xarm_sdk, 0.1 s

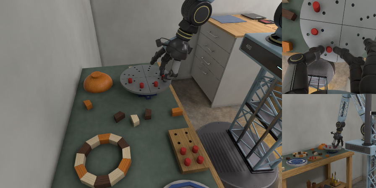R 553 -18 98, 32 -2 -95, 15 -99 8, 22, tips 0 -24 175, 30 100 174, 0 21 178, -30 99 174. Base. Camera 693 597 490, -4 -78 -63, -100 6 -1
arm.set_servo_cartesian([552.9, -17.8, 98.5, 175.5, -18.4, 10.1])
arm.set_gripper_position(122)
arm.move_thumb(0.0, -24.0, 175.3)
arm.move_index(30.3, 100.4, 173.6)
arm.move_middle(0.0, 21.1, 178.1)
arm.move_ring(-30.3, 99.5, 174.2)
base.move(0.0, 0.0, 0.0)

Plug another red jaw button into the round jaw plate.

arm.set_servo_cartesian([552.9, -17.9, 98.9, 175.5, -18.4, 9.9])
arm.set_gripper_position(143)
arm.move_thumb(0.0, -27.0, 175.4)
arm.move_index(30.3, 100.0, 173.7)
arm.move_middle(0.0, 21.8, 178.1)
arm.move_ring(-30.3, 99.1, 174.4)
